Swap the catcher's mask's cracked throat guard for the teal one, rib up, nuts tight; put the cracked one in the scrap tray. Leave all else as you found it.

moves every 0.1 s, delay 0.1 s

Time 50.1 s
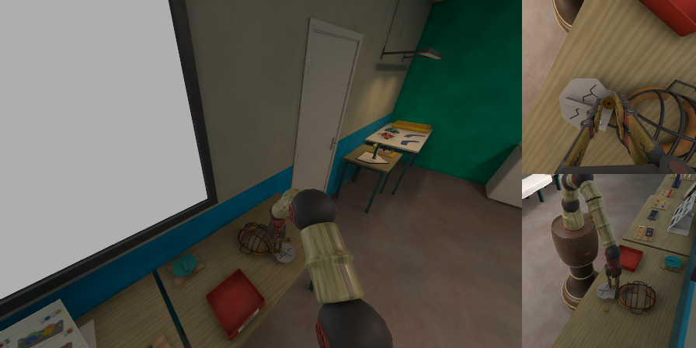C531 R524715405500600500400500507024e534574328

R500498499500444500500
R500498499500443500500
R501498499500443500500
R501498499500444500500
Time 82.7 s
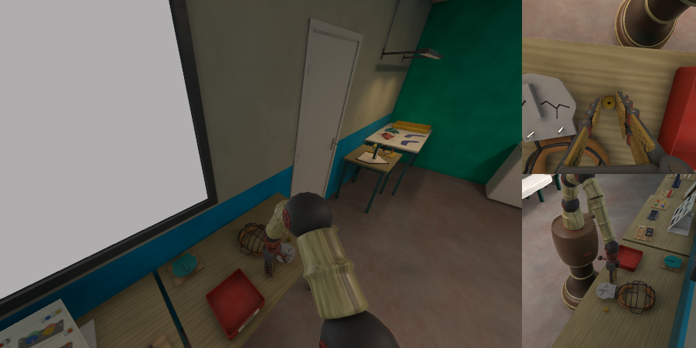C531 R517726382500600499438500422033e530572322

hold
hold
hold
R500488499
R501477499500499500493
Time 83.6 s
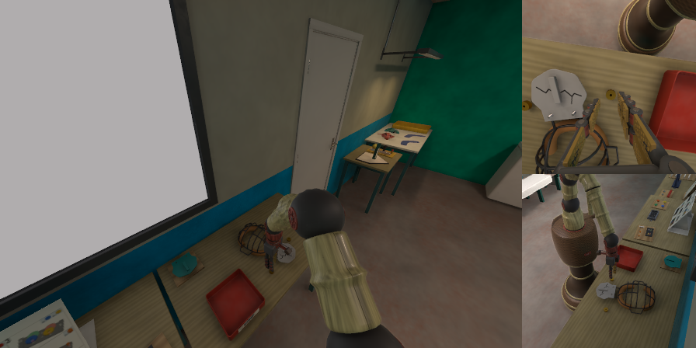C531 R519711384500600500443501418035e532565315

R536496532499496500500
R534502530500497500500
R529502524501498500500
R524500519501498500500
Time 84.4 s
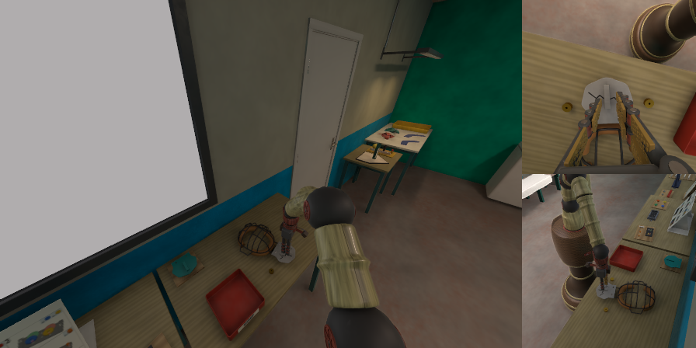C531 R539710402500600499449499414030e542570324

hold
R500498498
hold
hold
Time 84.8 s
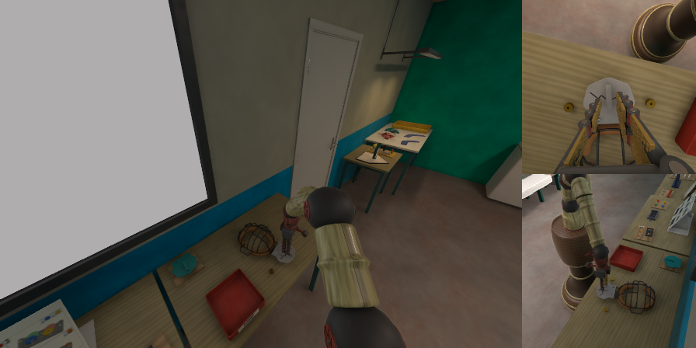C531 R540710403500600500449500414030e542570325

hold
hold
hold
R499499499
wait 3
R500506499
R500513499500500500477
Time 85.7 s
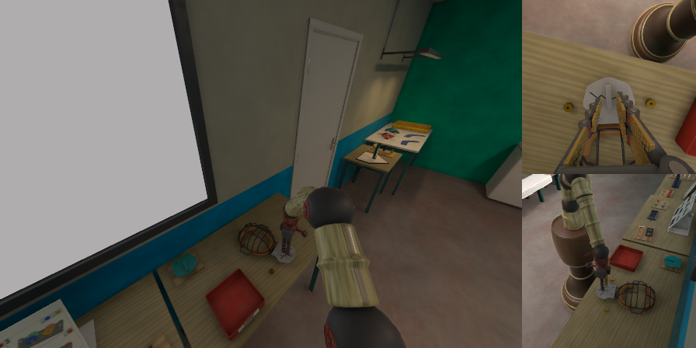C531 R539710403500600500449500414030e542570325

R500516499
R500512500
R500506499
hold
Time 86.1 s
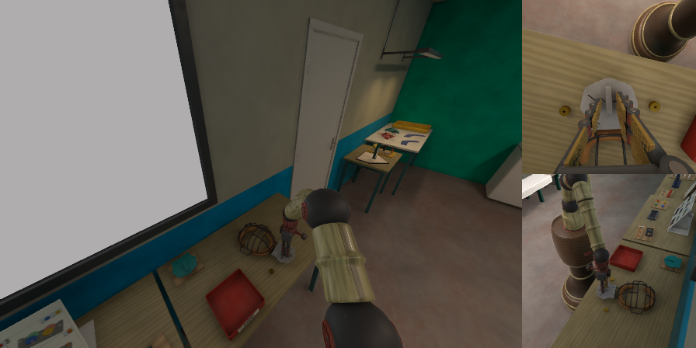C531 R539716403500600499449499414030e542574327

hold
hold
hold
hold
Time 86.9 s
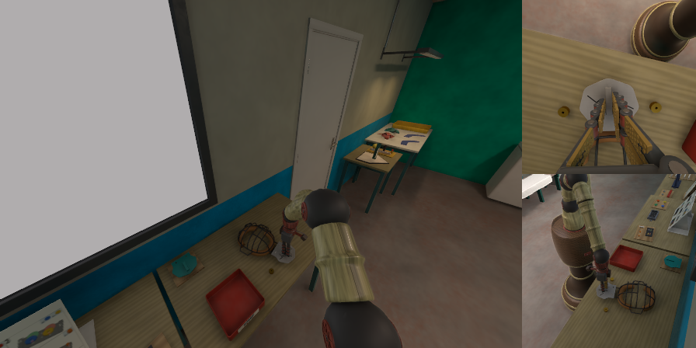C531 R539717403500600500449500414013e542574328

R500492499
R500486499
R500482499
R500484499
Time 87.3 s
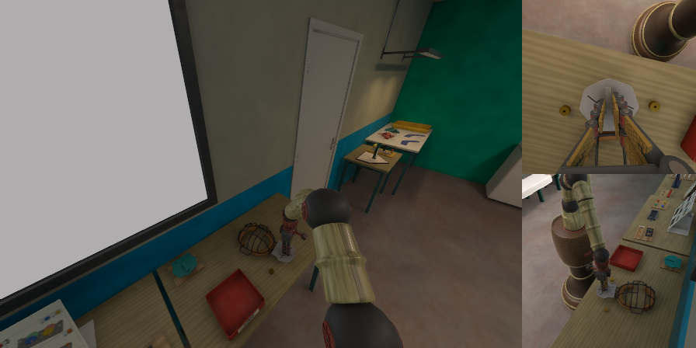C531 R539714403500600500449500414013e542572326

R500489499
hold
hold
hold
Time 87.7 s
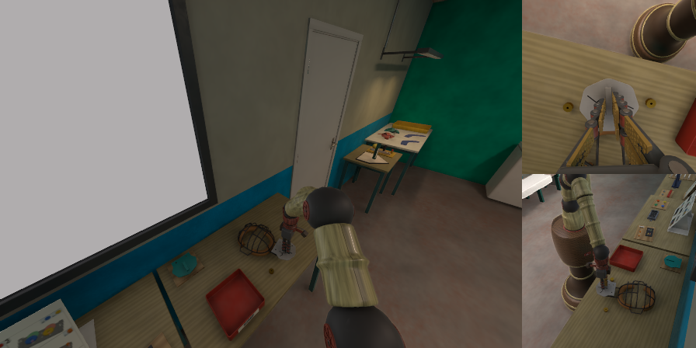C531 R539710403500600500449500414013e542570325

hold
R498489496500501500500
R493482492
R482481482
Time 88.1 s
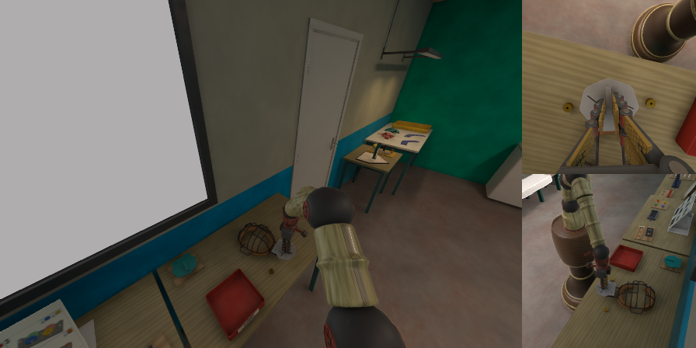C531 R539710402500600499449500414013e542570324

R470487470
R462492463
R458495460500501500500
R457497459
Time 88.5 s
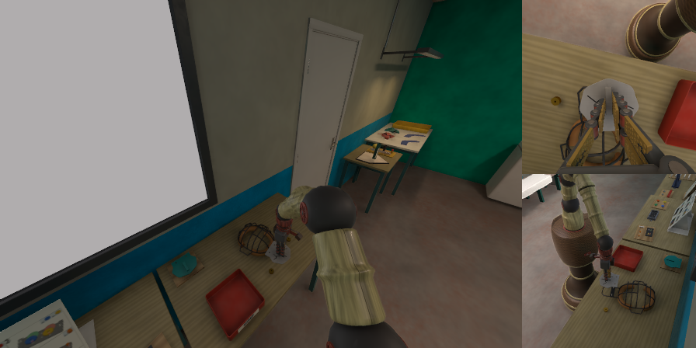C531 R528704392501600500448500414013e537563316

R458498458499502501500
R458498458
R458498459
R458499459
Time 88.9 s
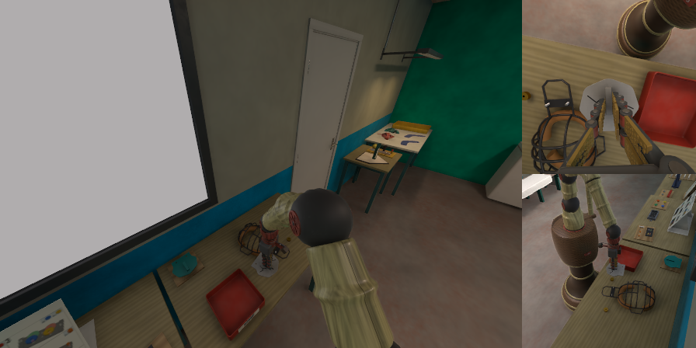C531 R510704376501600500446501416013e530558306

R459500459
R460499460
R462498463500499501500
R466499467500497501500
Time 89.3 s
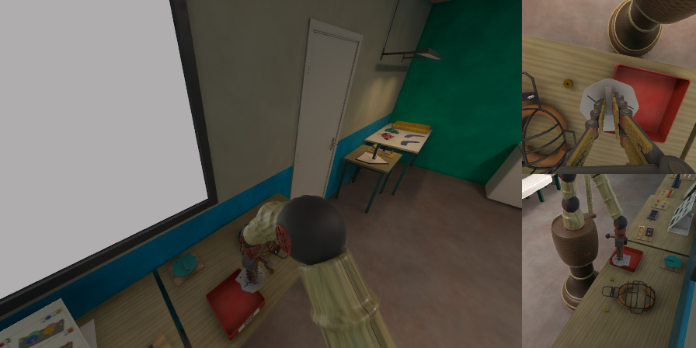C531 R493704359501600500446500416013e523556297

R470500470499496501500
R475502475499497501500
R480503480499497501500
R488508487
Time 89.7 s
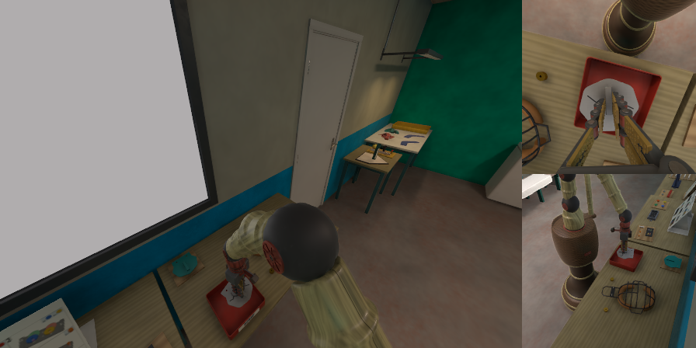C531 R479705347501600500450501414013e518555292

R494510493
R499507498
hold
hold
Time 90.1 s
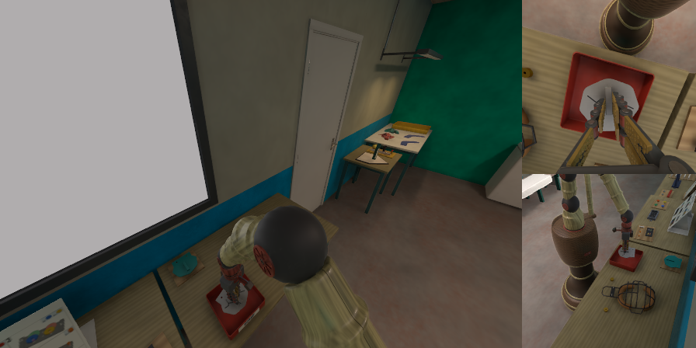C531 R476709343500600499451500413013e515556292

R501498499
hold
hold
hold
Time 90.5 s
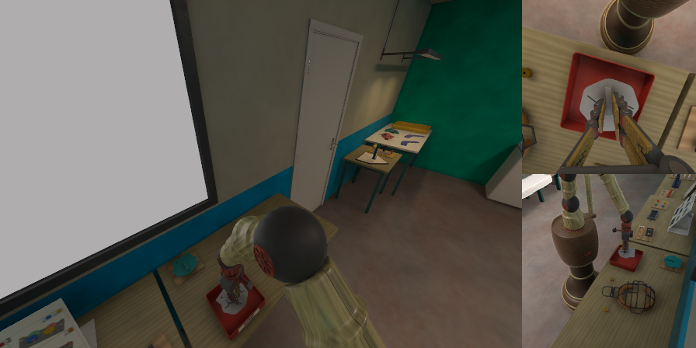C531 R476709343500600499451500413013e515556292

hold
R502498499
hold
R502498499
hold
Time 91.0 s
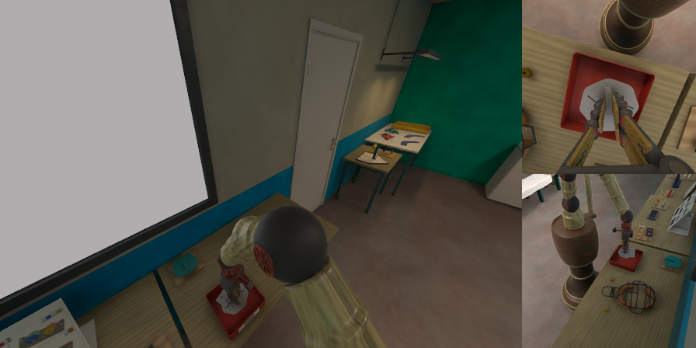C531 R476709343500600499451500413013e515556292

hold
R502507501
R503516502
R503523503
R502524504
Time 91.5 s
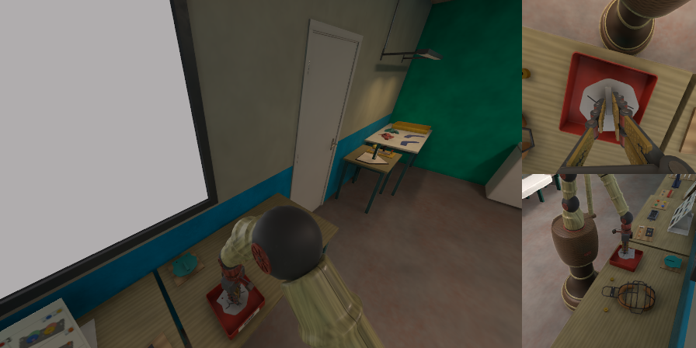C531 R476712344500600499451499413013e513558295

R503522503
R503518502
R502513501
R502509500
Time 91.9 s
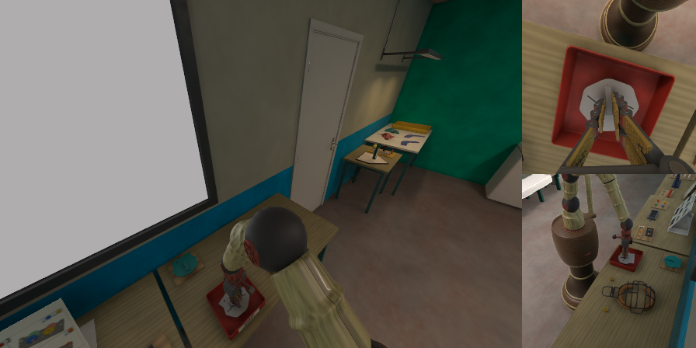C531 R477722345500600499451499413013e510564300

R502504501
hold
hold
hold
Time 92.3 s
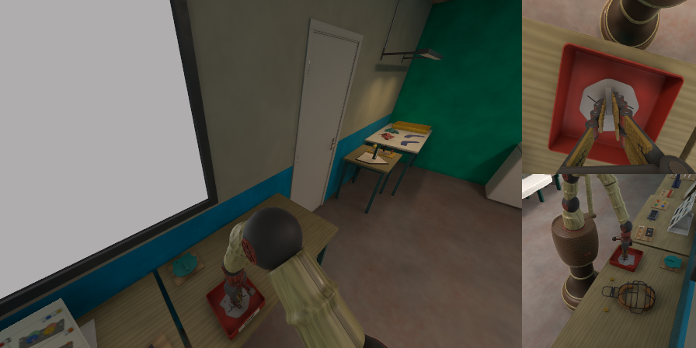C531 R477725346500600499451500413013e509566302

R501499499500500500517
hold
hold
hold
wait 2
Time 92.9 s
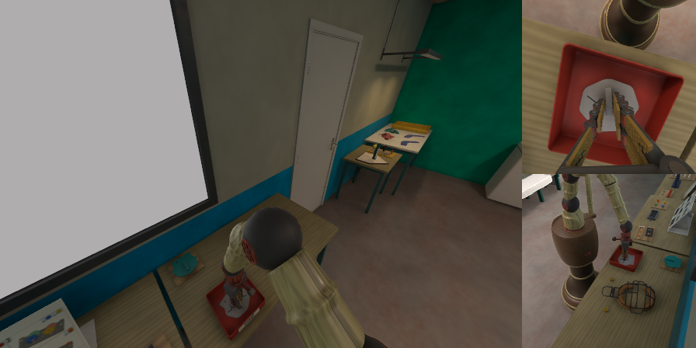C531 R477725346500600499451500413019e509566302

hold
hold
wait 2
R501489499
R501477499501501500500
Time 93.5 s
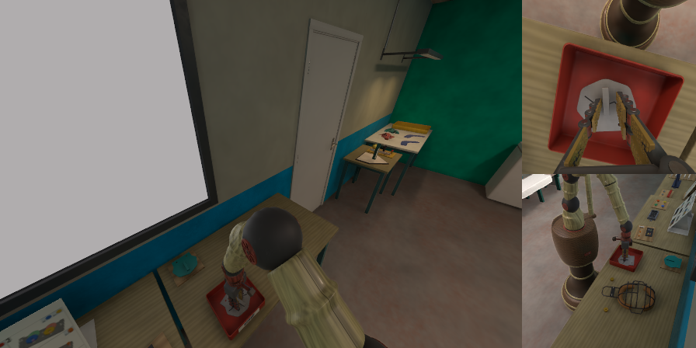C531 R477725346500600500451500413030e509566302

R498462501503502502500
R494456503506503505500
R479459511509502508500
R464469519511502509500
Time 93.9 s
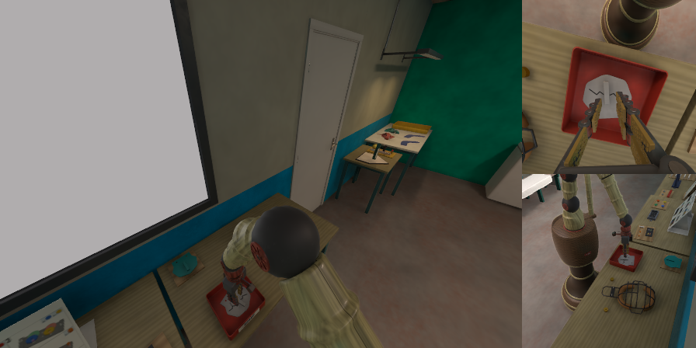C531 R476712346497600504449502414030e515558294

R452483526510503509500
R448493528507504509500
R448498527503504507500
R449498526501505504500
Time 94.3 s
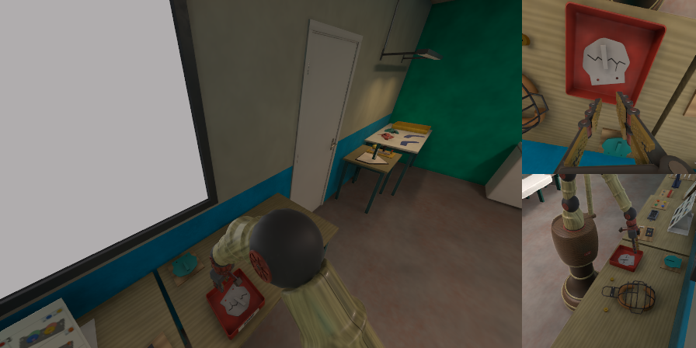C531 R457704357485597518445507417030e512557292

R449498525499506503500
R449498526499506503500
R449498526497506502500
R449498526496506500500
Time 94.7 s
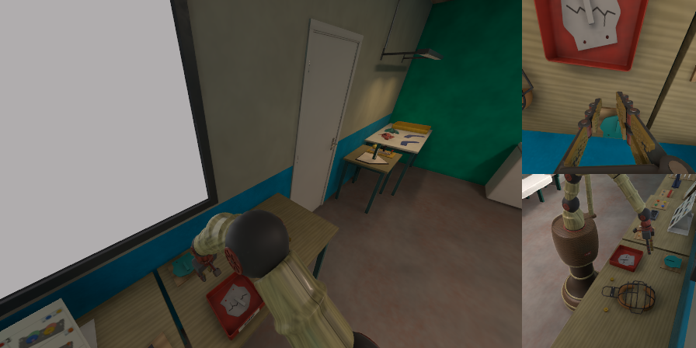C531 R436704367483597518438504421030e501565299

R451498525493506496500
R455500523491505493500
R459501521491504492500
R465504517492503493500
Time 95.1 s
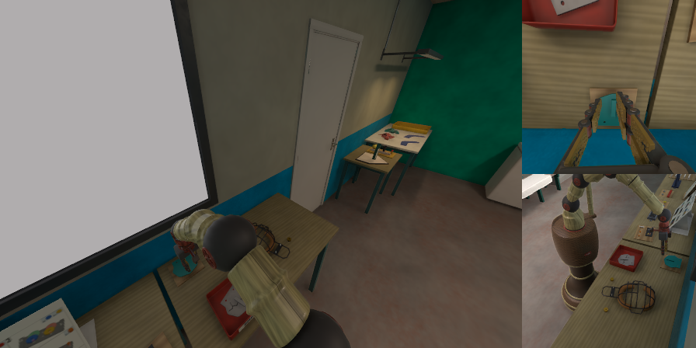C531 R416704378490599510432500427030e487578309

R475509512495502495500
R484514508497502496500
R493516503498501498500
R498514501
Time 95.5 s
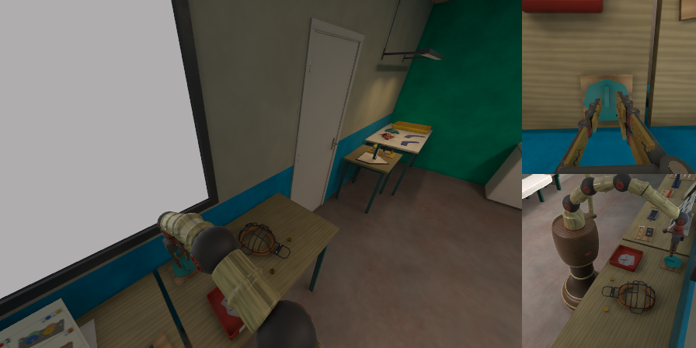C531 R404708383500600500429500429030e476596316

R502508499
R502501499
hold
hold
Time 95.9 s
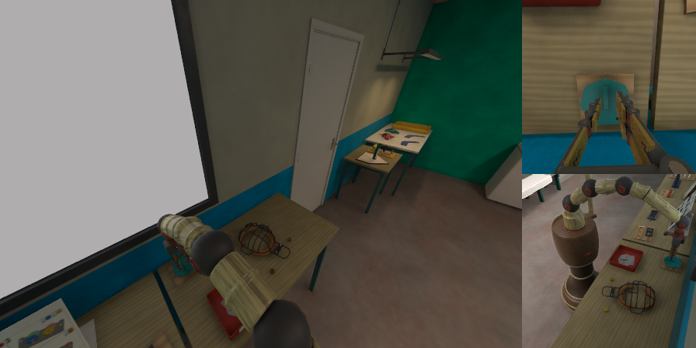C531 R403713384500600500429500430030e474600318

hold
R503505503
R505512506500501500476
R505516505
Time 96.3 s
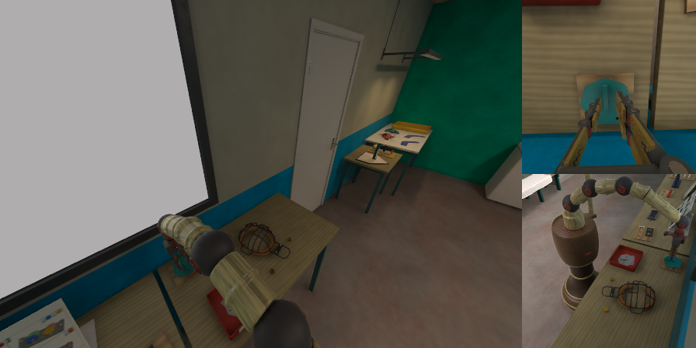C531 R403714384500600500429500430030e474601318

R503513502
R502507499
hold
hold
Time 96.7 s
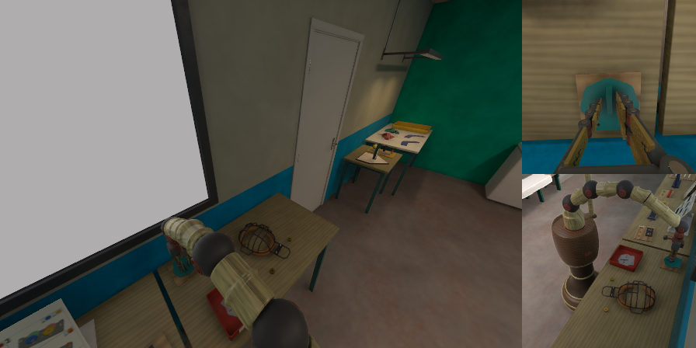C531 R404720386501600499428500430028e473604320

hold
hold
hold
hold
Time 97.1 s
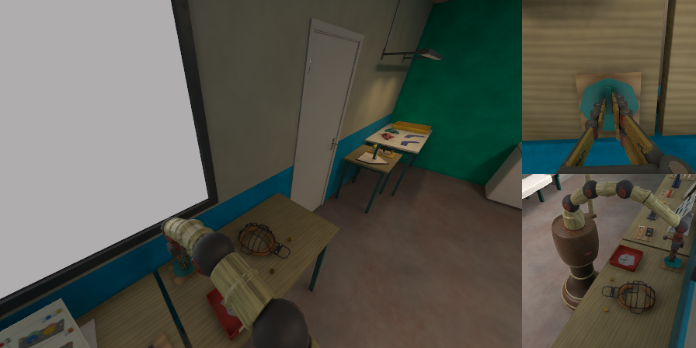C531 R404720386500600500428500430013e473604320

hold
hold
hold
R501488499
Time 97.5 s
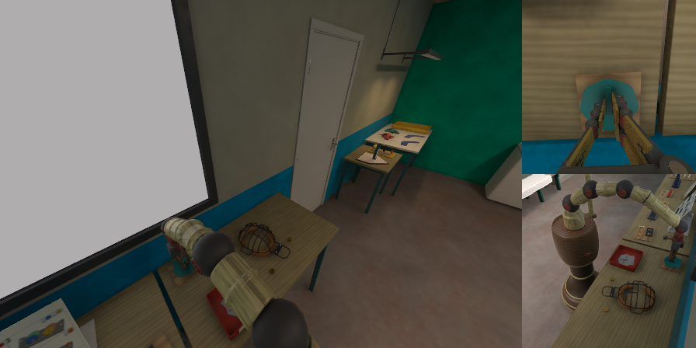C531 R404720386501600500428500430013e473604320

R503477499500499500500
R512466501500498501500
R525465501500497500500
R541472504500497500500
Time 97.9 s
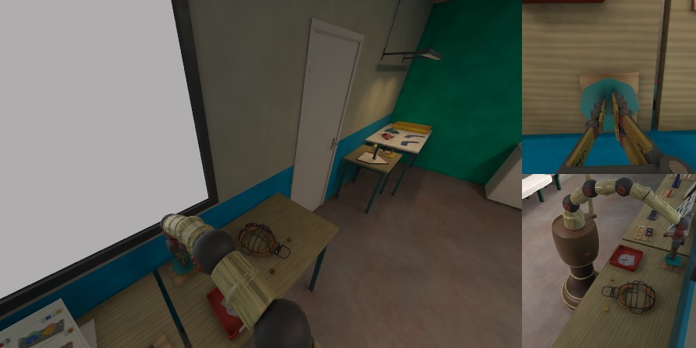C531 R406713386500600500429500429013e476599319

R552482505500497500500
R558489507499497500500
R558490507499496499500
R558491506500496499500
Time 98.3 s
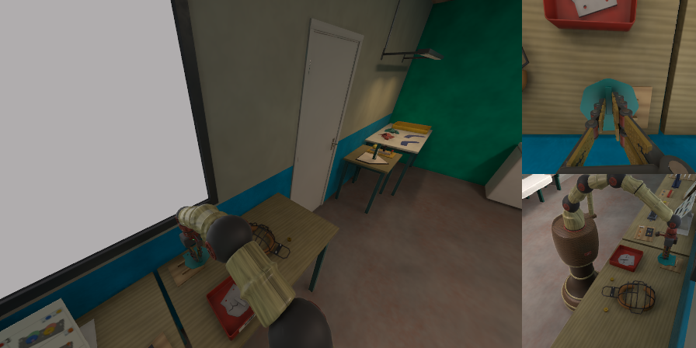C531 R425704388499600500433499426013e487585318

R558491506500495499500
R559491506500495499500
R559491506500495499500
R559491506500494499500
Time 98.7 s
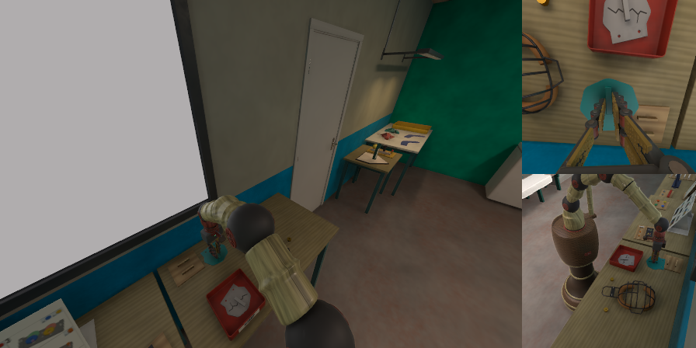C531 R449702391500600500438500422013e500576318

R558490506500494500500
R558490506500495500500
R558491506500495499500
R558491507500495499500
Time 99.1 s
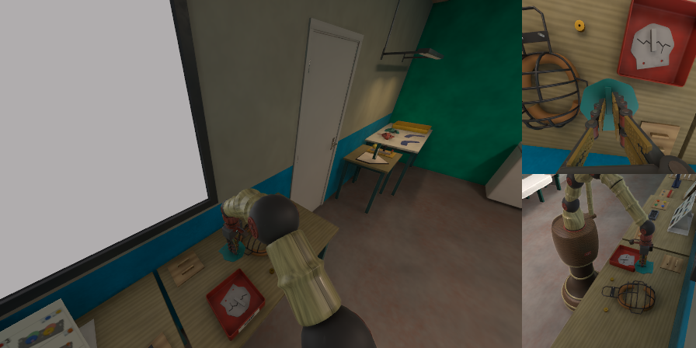C531 R472699394499600500444499417013e512569317

R558491507500496499500
R558492507500497499500
R559494506500497499500
R558498506
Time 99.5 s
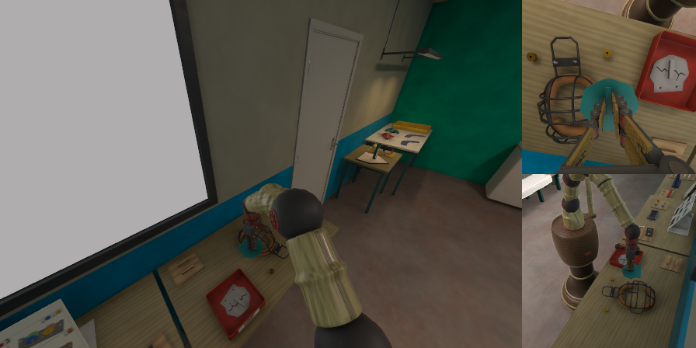C531 R496696397500600500449500414013e524565316

R557503506
R554509506
R551512506
R545514505
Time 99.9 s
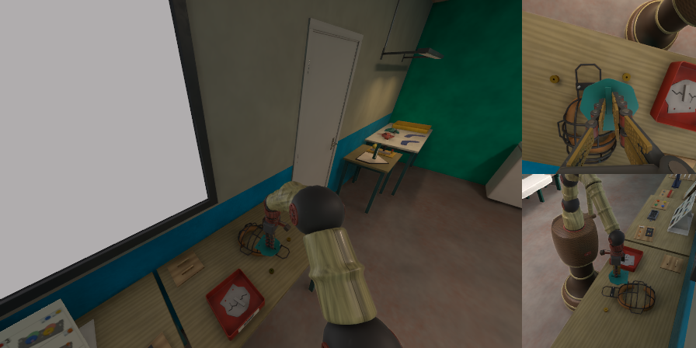C531 R519697400500600499451499413013e534564318

R539513504500501500500
R532514503501502500500
R525514502501502499500
R515514500500502499500
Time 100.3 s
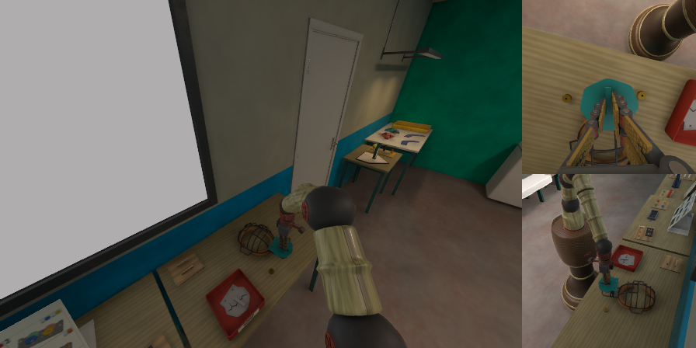C531 R535704402499600499450499414013e541567321

R505513500
R500509499
hold
hold
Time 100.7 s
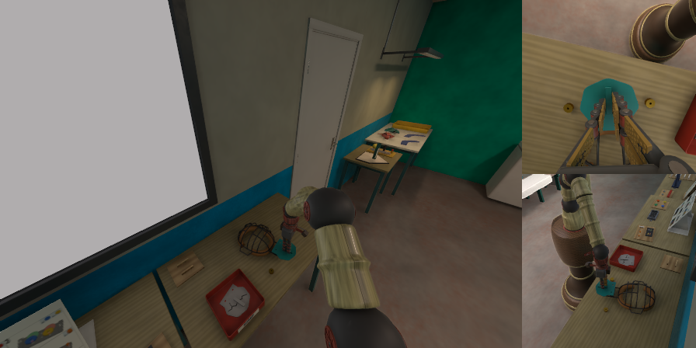C531 R539710402500600499448499415013e542570324

hold
hold
hold
hold
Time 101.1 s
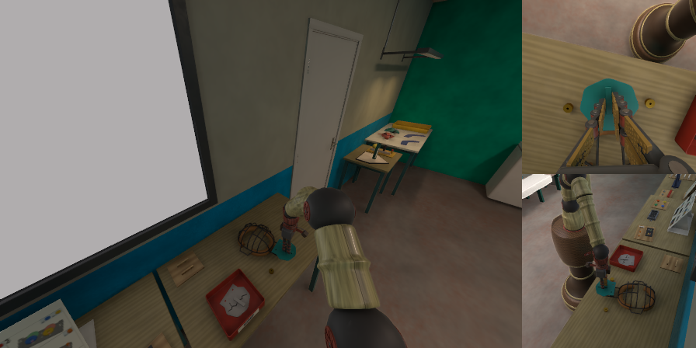C531 R539710402500600499448500414013e542570324

hold
hold
R499498499
hold
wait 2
